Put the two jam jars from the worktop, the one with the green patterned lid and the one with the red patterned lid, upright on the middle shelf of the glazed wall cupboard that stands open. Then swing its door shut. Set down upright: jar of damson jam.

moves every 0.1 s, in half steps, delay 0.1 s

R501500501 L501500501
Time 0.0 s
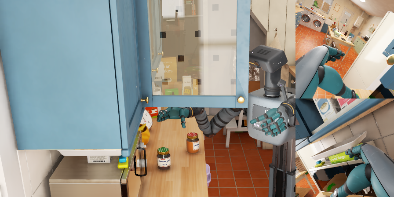C518 R513666669473525407410459515096t515488623i521606624m504606625r487607622l472604602e569715750 L589641585407533485492521597096t515512623i521394624m504394625r487393622l472396602e682660584

R502504516501500496500 L492498500499504501500
R500512538504500490500 L476496499497512506500
R500518558507502484500 L460494498496520510500
R501524572506502479500 L452492496493524513500
R505528582506502476500 L446492496493528513500
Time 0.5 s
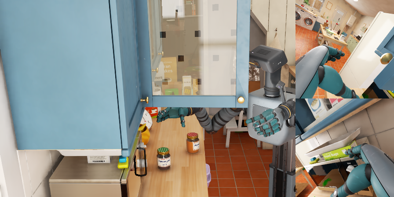C518 R513671680475532409406469515096t515488623i521606624m504606625r487607622l472604602e575712759 L581640584404527496503524597096t515512623i521394624m504394625r487393622l472396602e681663583

R508532590508502477500 L443494496495530514500
R513534594506502479500 L442496497495532514500
R517536596502500480500 L443496499496532516500
R523538596498500482500 L446496499496532516500
R528538595498500484500 L446498502496534516500
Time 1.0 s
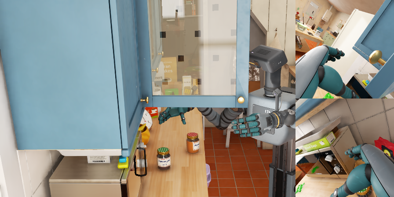C518 R516680706481540410402488515096t515488623i521606624m504606625r487607622l472604602e593713766 L564638584404515525528531591096t515512623i521394624m504394625r487393622l472396602e677667582

R532538594497500486500 L449500501498534514500
R534540592495498487500 L451502503499532513500
R538542591493496490500 L453502506500532514500
R542542589491496492500 L458502507502532513500
R546542585490496493500 L462502508500530511500
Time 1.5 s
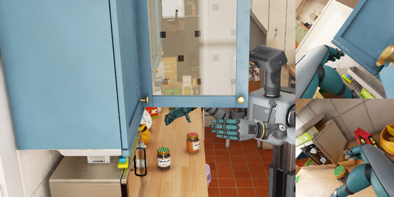C518 R525691731487536408401499514096t515488623i521606624m504606625r487607622l472604602e609715764 L551639586416504554551536578096t515512623i521394624m504394625r487393622l472396602e666668580

R549544585487494496500 L468502508500530511500
R552548582487494499500 L469506509502530510500
R552550579487494499500 L468508511503532508500
R550554572490494499500 L468512514503534508500
R547558567493494502500 L471512516500534508500
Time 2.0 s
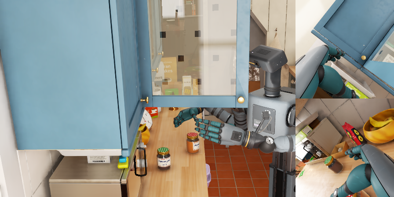C518 R539703753492526404400502509096t515488623i521606624m504606625r487607622l472604602e616716761 L542640590436496577569541560096t515512623i521394624m504394625r487393622l472396602e653658581

R540558557494494503500 L474514519502534507500
R528556546 L478516520503534506500
R521548533497498500500 L481516520502532507500
R516538524496500499500 L485516519502530507500
R512524514496500499500 L489514517503526506500
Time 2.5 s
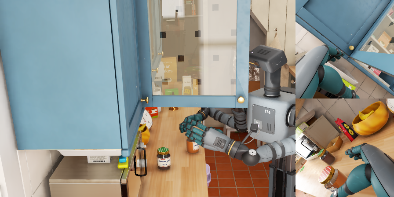C518 R546717765494521402400501507096t515488623i521606624m504606625r487607622l472604602e616715762 L536645596463492593581546536096t515512623i521394624m504394625r487393622l472396602e632660586

L495510514503522503500
L500508511501516501500
L500506508500510503500
L503502506500506503500
hold
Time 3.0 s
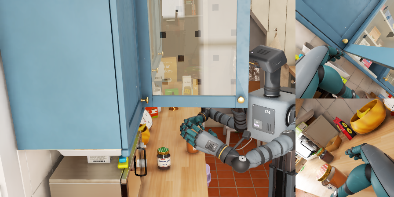C518 R546718766494520402400501506096t515488623i521606624m504606625r487607622l472604602e616715762 L535647599477490597585547525096t515512623i521394624m504394625r487393622l472396602e621663593

hold
hold
hold
hold
R506498500 L507498501
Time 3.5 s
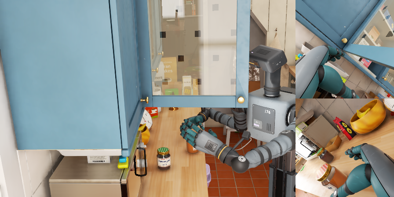C518 R546718766494520402400501506096t515488623i521606624m504606625r487607622l472604602e616715762 L535647599477490597585547525096t515512623i521394624m504394625r487393622l472396602e621663593

L508498500
hold
hold
hold
R498506479499498501500
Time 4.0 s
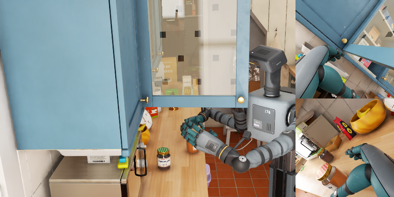C518 R547718766494520402400501506096t515488623i521606624m504606625r487607622l472604602e616715762 L535647598477490597585547525096t515512623i521394624m504394625r487393622l472396602e621663592

R493514458
R491518442496498502500
R491520437
R491522437496498502500
R493522441496498502500t500502501i500498501m500497500r500497500l500498501
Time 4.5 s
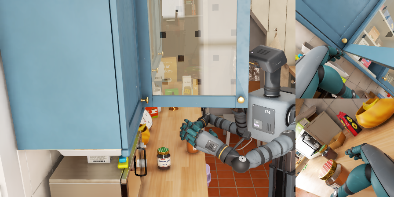C518 R544723750496517402400501504096t515488623i521606624m504606625r487607622l472604602e618721753 L535647598477490597585547525096t515512623i521394624m504394625r487393622l472396602e621663592

R494518451496498502500t500505501i500495501m500495500r500495500l500497502
R497512459496498502500t500504501m500495500r500495500
R499508469497498500500t500505501i500496500m500495500r500496500
R502504477t500508502i500496501m500499500l500497501
Rt500502500i500499500m500498500l500499501
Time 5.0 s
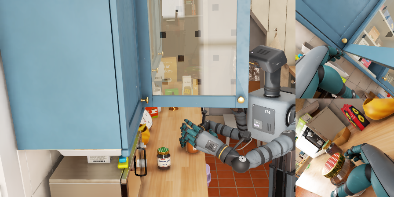C518 R543726740497514401400500503089t515496625i521599626m504600625r488600622l472600604e619725746 L535647598477490597585547525096t515512623i521394624m504394625r487393622l472396602e621663592

Rt500505501i500497501l500499501
Rt500510501i500494501m500496500
Rt500498499i500501499m500499500
Rt500496499i500501499m500498500r500497500l500498501
Rt500500499i500497499m500493500r500492500l500495502
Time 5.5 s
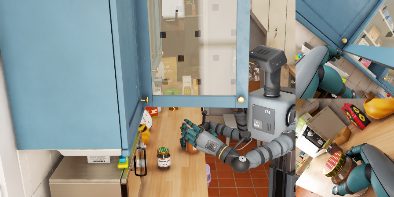C518 R543726740497514401400500503083t515498625i521597625m504597625r488599622l472598606e619725746 L535647598477490597585547525096t515512623i521394624m504394625r487393622l472396602e621663592

Rt500509499i500489500m500488500r500488500l500490503
Rt500510499i500488500m500488500r500488500l500488502
Rt500510500i500489500m500489500r500488500l500496500
Rt500498500i500500499m500501500r500501500l500499499
Rt500516500i500495500m500498500r500499500
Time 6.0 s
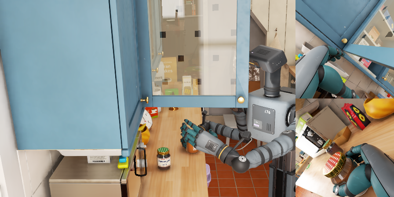C518 R543726740497514401400500503065t515504624i521584625m504585626r488586622l473585609e619725746 L535647598477490597585547525096t515512623i521394624m504394625r487393622l472396602e621663592

Rt502533496i500488499m500494499r500497500l500498500
Rt503544491i499480498m500489498r500495500l500497501
Rt503541491m500488498r500494500
Rt502541490i499477497m500486497
Ri500477497l500498500
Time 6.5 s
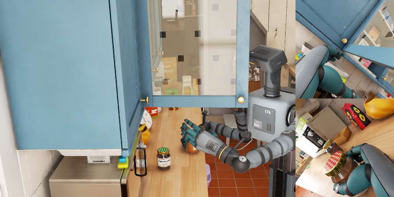C518 R543726740497514401400500503061t516509624i520585625m504586625r487588622l472585610e619725746 L535647598477490597585547525096t515512623i521394624m504394625r487393622l472396602e621663592

Rl501499500
Rt501539491i500478497m501487498
R501490501t501538492i500479498l500498500e496494496 L503490503e497486503
R500474500t501536493i500480498m500488498l500498500e496478496 L503474503e497470503
R501456499499500501500t501534493i500481498r501495500e499464499 L506456503e497460503
